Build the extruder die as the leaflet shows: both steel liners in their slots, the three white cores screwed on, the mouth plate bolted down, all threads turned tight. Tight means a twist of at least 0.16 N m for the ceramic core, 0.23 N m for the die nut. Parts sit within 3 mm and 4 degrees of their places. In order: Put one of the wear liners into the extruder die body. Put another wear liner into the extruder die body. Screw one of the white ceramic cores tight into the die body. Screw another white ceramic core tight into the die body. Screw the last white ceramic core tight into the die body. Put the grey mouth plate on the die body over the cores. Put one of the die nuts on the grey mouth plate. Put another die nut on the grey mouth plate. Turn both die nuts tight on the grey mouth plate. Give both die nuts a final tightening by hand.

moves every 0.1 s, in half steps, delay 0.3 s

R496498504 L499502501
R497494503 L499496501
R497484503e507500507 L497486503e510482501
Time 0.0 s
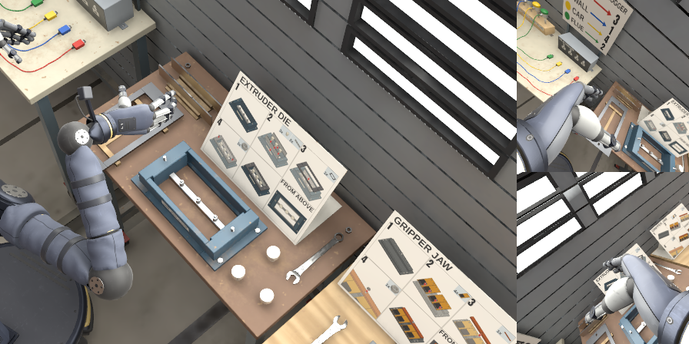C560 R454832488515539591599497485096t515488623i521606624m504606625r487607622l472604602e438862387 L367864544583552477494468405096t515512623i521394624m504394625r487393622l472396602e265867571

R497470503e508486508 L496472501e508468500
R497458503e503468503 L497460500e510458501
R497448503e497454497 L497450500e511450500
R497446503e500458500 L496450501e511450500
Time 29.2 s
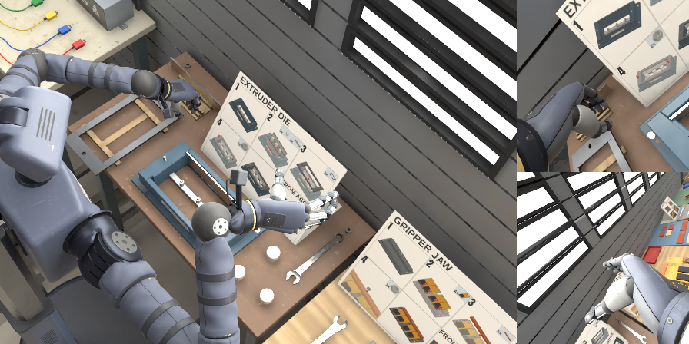C560 R540800413544539581588497453096t515488623i521606624m504606625r487607622l472604602e501841325 L469930546503600502414504449024t515473624i521433626m504434626r488433622l472432609e369884544

L547510581500498503500
L537510557
L521506527
hold
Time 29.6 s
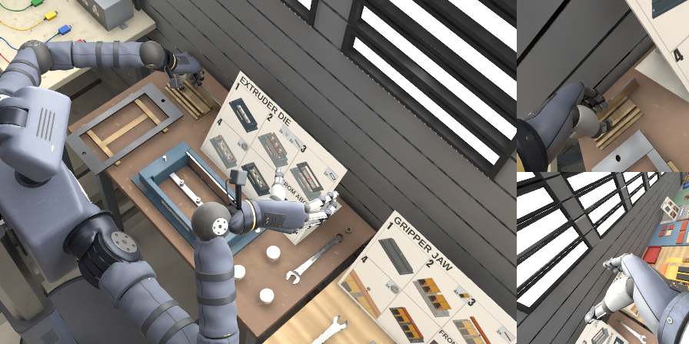C560 R540800412544539581588497453096t515488623i521606624m504606625r487607622l472604602e500841325 L473932571501600500414501448024t515473624i521433626m504434626r488433622l472432609e374880546

hold
hold
hold
hold
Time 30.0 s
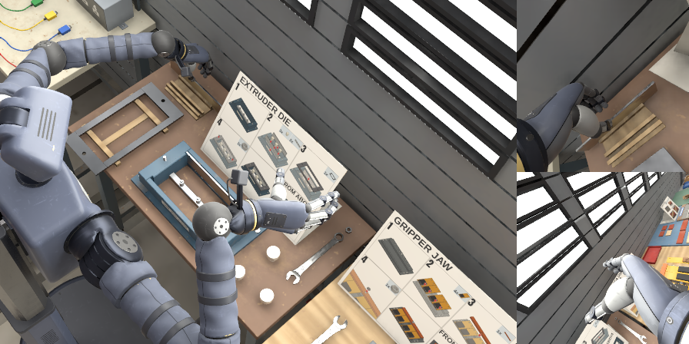C560 R540800412544539581588497453096t515488623i521606624m504606625r487607622l472604602e500841325 L478933579500600500415500448024t515473624i521433626m504434626r488433622l472432609e381879546

L501516496
L500530494
L499540496500498500500
L499542496
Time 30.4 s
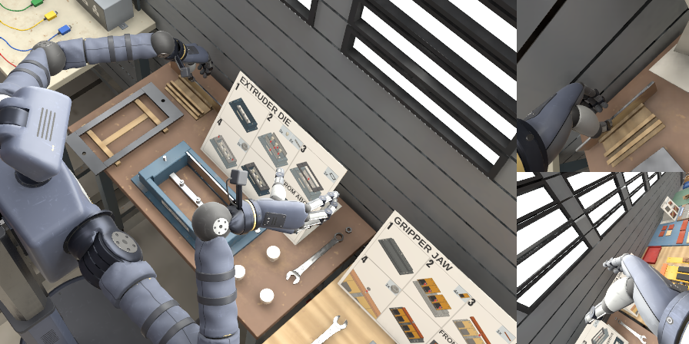C560 R540800413544539581588497453096t515488623i521606624m504606625r487607622l472604602e500841325 L478933579500600500415500447024t515473624i521433626m504434626r488433622l472432609e381880546

L500538494
L501530496
L501518499
hold
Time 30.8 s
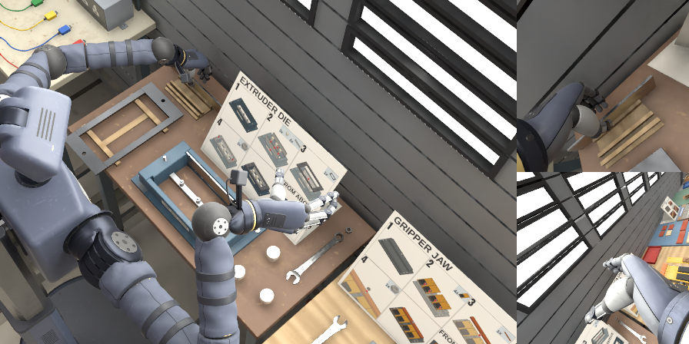C560 R540800412544539581588497453096t515488623i521606624m504606625r487607622l472604602e500841325 L477941578500600500415500447024t515473624i521433626m504434626r488433622l472432609e381883544

hold
Lt500495500i500505500m500505500r500505500l500505500
Lt500494500m500506500r500506500
Li500506500m500506500r500506500l500505500
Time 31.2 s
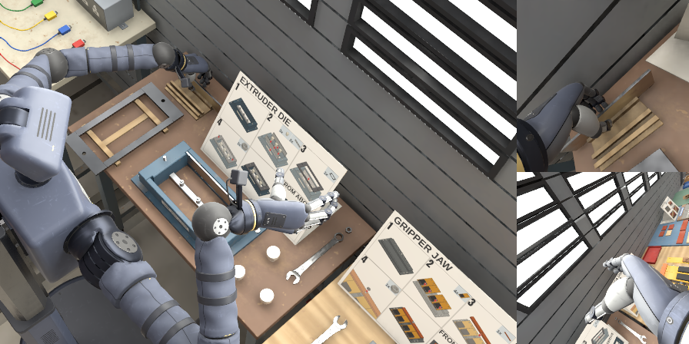C560 R540800412544539581588497453096t515488623i521606624m504606625r487607622l472604602e500841325 L477945578500600500415500447024t515473624i521433626m504434626r488433622l472432609e382884543

Lt500495500i500506500m500506500r500506499l501506500
Lt500496500i500506500m500506500r500506500l501505500
Lt500496500i500506500m500506499r500506500l500505500
Lt500495500i499506500m500506499r500505500l500505500
